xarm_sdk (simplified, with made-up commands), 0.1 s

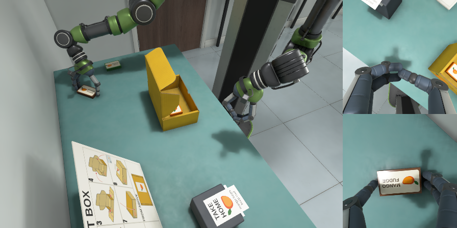R 567 -523 19, 25 5 -97, 22 -98 1, 97, tips 0 -57 146, 12 56 146, -12 60 147. L 437 141 155, 34 0 -94, 0 -100 0, 0, tips 0 5 128, 12 -4 130, -12 -3 130. Base. Camera 920 191 714, -52 -34 -78, -57 82 2
right.set_servo_cartesian([566.7, -523.3, 18.9, 179.6, -14.6, 12.9])
right.set_gripper_position(656)
right.move_thumb(0.0, -56.7, 145.5)
right.move_index(11.5, 55.9, 146.5)
right.move_middle(-11.5, 59.6, 146.6)
left.set_servo_cartesian([437.2, 141.0, 155.1, -179.9, -20.1, -0.1])
left.set_gripper_position(0)
left.move_thumb(0.0, 5.2, 128.1)
left.move_index(11.5, -3.8, 130.4)
left.move_middle(-11.5, -3.4, 130.4)
base.move(0.0, 0.0, 0.0)

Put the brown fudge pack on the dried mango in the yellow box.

right.set_servo_cartesian([566.6, -523.2, 18.7, 179.8, -14.6, 12.9])
right.set_gripper_position(567)
right.move_thumb(0.0, -51.8, 145.5)
right.move_index(11.5, 46.6, 146.4)
right.move_middle(-11.5, 51.4, 146.4)
left.set_servo_cartesian([437.3, 141.0, 155.1, -180.0, -20.1, 0.0])
left.move_thumb(0.0, 4.6, 127.8)
left.move_index(11.5, -3.2, 130.2)
left.move_middle(-11.5, -2.8, 130.1)
base.move(0.0, 0.3, 0.0)
